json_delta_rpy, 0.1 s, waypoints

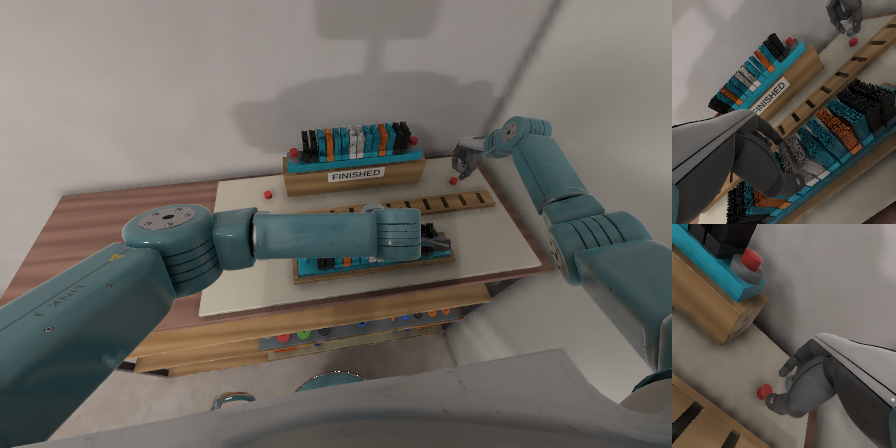R 628 -449 842, 0 0 -100, 100 0 0, 18, tips 15 23 124, 15 70 125, 7 43 74. L 414 -136 876, 0 0 -100, -100 0 0, 29, tips 15 -17 124, 15 -77 125, 6 -45 62. Base. Camera 133 -11 1369, 56 -9 -82, -15 -99 0

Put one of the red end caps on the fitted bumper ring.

{"right": {"position": {"x": 0.4, "y": -0.5, "z": -1.8}, "rotation": {"roll": -0.2, "pitch": -0.1, "yaw": -0.2}, "thumb": {"thumb_x": 0.2, "thumb_y": -0.1, "thumb_z": 0.0}, "index": {"index_x": 0.0, "index_y": 0.2, "index_z": -0.1}, "middle": {"middle_x": -0.1, "middle_y": 0.1, "middle_z": -0.4}}, "left": {"position": {"x": 0.3, "y": 2.0, "z": -4.0}, "rotation": {"roll": 0.1, "pitch": -0.1, "yaw": -0.2}, "grip": 0.14, "thumb": {"thumb_x": 1.2, "thumb_y": -15.9, "thumb_z": -2.8}, "index": {"index_x": 1.6, "index_y": 15.5, "index_z": -2.8}, "middle": {"middle_x": 0.0, "middle_y": 0.0, "middle_z": -0.1}}, "base": {"forward": -0.1, "left": 0.0, "turn_left": 0.0}}
